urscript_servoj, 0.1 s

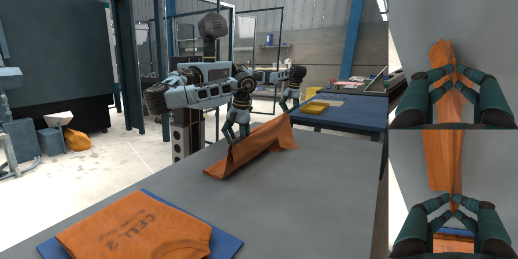R joints 63 70 -58 118 91 -106 46, 384 -295 173, -14 0 -99, 99 0 -14, 0, tips 18 -10 128, 19 6 127, -19 9 128, -19 -8 129. L joints 55 69 -48 117 -91 109 44, 383 305 172, -14 0 -99, 99 0 -14, 1, tips 19 11 128, 19 -6 127, -19 -7 128, -19 9 128. Torso joints 689. Base. Camera 794 -1022 486, -61 73 -31, 77 64 -2
servoj([1.1082, 1.2239, -1.0062, 2.0583, 1.5949, -1.8547, 0.8065]) # right
rq_move(255) # right
set_thumb([0.018, -0.010, 0.128]) # right
set_index([0.019, 0.006, 0.127]) # right
set_middle([-0.019, 0.009, 0.128]) # right
set_ring([-0.019, -0.008, 0.129]) # right
servoj([0.9520, 1.2126, -0.8308, 2.0502, -1.5853, 1.9025, 0.7742]) # left
rq_move(253) # left
set_thumb([0.019, 0.011, 0.128]) # left
set_index([0.019, -0.006, 0.127]) # left
set_middle([-0.019, -0.007, 0.128]) # left
set_ring([-0.019, 0.009, 0.128]) # left
set_torso([0.689])
set_base([0.000, 0.000, 0.0000])

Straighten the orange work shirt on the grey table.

servoj([1.1302, 1.2697, -0.9729, 2.1203, 1.6883, -1.9079, 0.8464]) # right
set_thumb([0.018, 0.014, 0.114]) # right
set_index([0.019, -0.025, 0.103]) # right
set_middle([-0.019, -0.026, 0.102]) # right
set_ring([-0.019, 0.027, 0.102]) # right
servoj([0.9771, 1.2629, -0.8029, 2.1169, -1.4842, 1.9538, 0.8227]) # left
rq_move(255) # left
set_thumb([0.019, -0.012, 0.115]) # left
set_index([0.019, 0.025, 0.104]) # left
set_middle([-0.019, 0.025, 0.104]) # left
set_ring([-0.019, -0.026, 0.103]) # left
